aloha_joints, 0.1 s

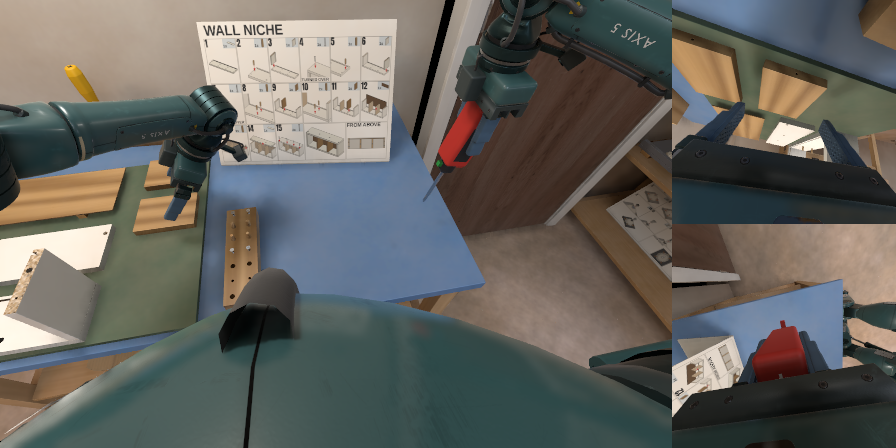R joints 80 58 -72 101 -93 100 -48, 462 -300 1011, 0 1 -100, -100 0 0, 42. L joints 84 14 -111 59 -108 97 -37, 562 232 876, -2 62 -78, -100 -7 -3, 104. Torso joints 412. Base. Head -11 54. Camera 102 -14 1330, 58 -11 -81, -18 -98 0
[1.475, 0.241, -1.944, 1.027, -1.889, 1.693, -0.647, 0.95, 1.404, 1.019, -1.251, 1.765, -1.619, 1.752, -0.842, 0.38, 0.412, 0.000, 0.000, 0.000, -0.184, 0.942]

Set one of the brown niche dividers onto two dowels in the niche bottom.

[1.461, 0.223, -1.973, 1.022, -1.916, 1.677, -0.706, 0.95, 1.405, 1.019, -1.250, 1.766, -1.617, 1.753, -0.841, 0.29, 0.412, 0.000, 0.000, 0.000, -0.183, 0.942]
